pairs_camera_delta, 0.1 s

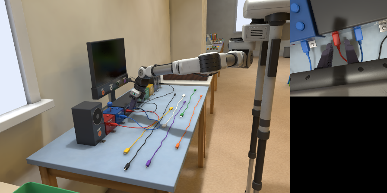R -76 60 1302, -35 84 41, 35 -29 89, 28. Base. Camera 500, -6 -96 -29

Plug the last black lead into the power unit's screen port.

position x=+29 y=-25 z=+14 rotation rx=+0.4 ry=+6.7 rz=+2.0 grip=-7 | base forward=+0 left=+0 turn_left=+0.0
